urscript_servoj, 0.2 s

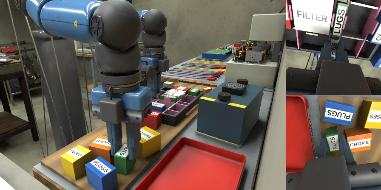R joints 13 12 73 0 -85 67, 493 -313 56, 0 0 -100, -98 -17 0, 26. L joints -36 4 84 0 -88 33, 387 -8 59, 0 0 -100, -5 -100 0, 15. Torso joints 845. Base. Camera 699 -567 281, -51 79 -34, 85 53 -3
servoj([0.2322, 0.2067, 1.2827, -0.0003, -1.4899, 1.1634]) # right
rq_move(184) # right
servoj([-0.6269, 0.0744, 1.4636, 0.0040, -1.5393, 0.5802]) # left
rq_move(216) # left
set_torso([0.845])
set_base([0.000, 0.000, 0.0000])

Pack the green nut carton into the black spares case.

servoj([0.2332, 0.2051, 1.2839, -0.0003, -1.4901, 1.1618]) # right
rq_move(194) # right
servoj([-0.6267, 0.0750, 1.4622, 0.0041, -1.5386, 0.5799]) # left
rq_move(175) # left
set_base([0.000, 0.000, -0.0001])
